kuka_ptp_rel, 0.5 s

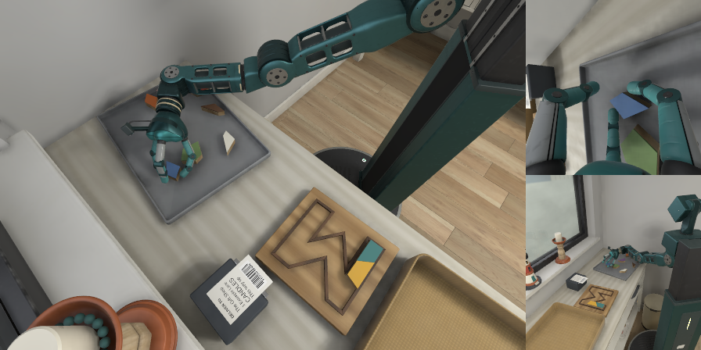R joints -13 57 31 83 -82 89, 613 340 37, -6 68 -73, 7 -73 -68, 49, tips 0 -33 153, 28 16 152, -29 17 152. Torso joints 521. Base. Camera 308 640 677, 8 -47 -88, -98 -18 0

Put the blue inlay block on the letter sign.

PTP_REL {A1 0.00, A2 0.03, A3 -0.08, A4 0.00, A5 0.01, A6 -0.04}
GRIP(43.6)
SET_index({index_x -3.7, index_y -2.8, index_z 0.7})
SET_middle({middle_x 3.5, middle_y -2.1, middle_z 0.6})
